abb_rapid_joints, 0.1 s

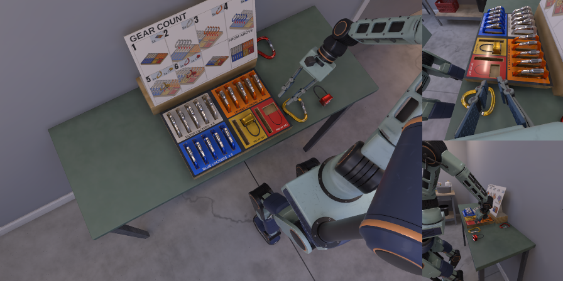R joints 71 41 50 120 4 53 -136, 367 -30 77, -9 63 -77, 94 30 14, 27. Torso joints 355. Base. Camera 32 454 1143, 28 -15 -95, -48 -88 0
MoveAbsJ [70.6,40.9,50.1,119.7,3.8,53.2,-135.7], vmax, fine, tool0;
g_MoveTo 27.1;
Set_torso [354.8];
Set_base [0.0,0.0,0.0];

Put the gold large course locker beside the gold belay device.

MoveAbsJ [75.6,45.0,46.4,117.5,8.7,55.2,-132.5], vmax, fine, tool0;
